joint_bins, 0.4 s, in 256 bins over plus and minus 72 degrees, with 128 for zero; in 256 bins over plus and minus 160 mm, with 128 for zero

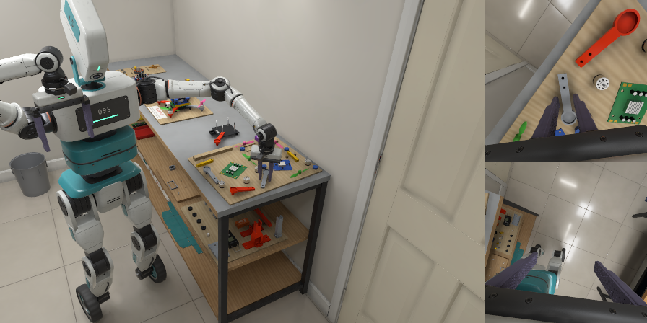R joints 155 42 -113 106 -39 102 -121, 318 -194 403, 0 0 -100, 0 -100 0, 128. L joints 96 55 -120 61 -83 77 -50, 500 532 30, -11 15 -98, -82 -58 0, 32. Torso joints 395. Base. Camera 1452 -514 1020, -61 58 -54, 67 74 3

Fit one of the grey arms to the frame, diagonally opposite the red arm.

128 128 128 128 128 128 128 255 128 128 128 128 127 128 129 0 128 128 128 128
